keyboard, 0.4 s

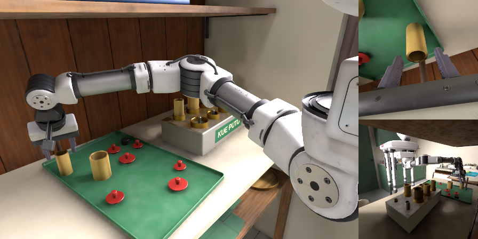R -361 342 582, -21 91 35, -85 1 -52, 57. Base. Camera 420, -1 40 92, 100 3 0

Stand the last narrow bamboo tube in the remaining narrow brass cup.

> f30
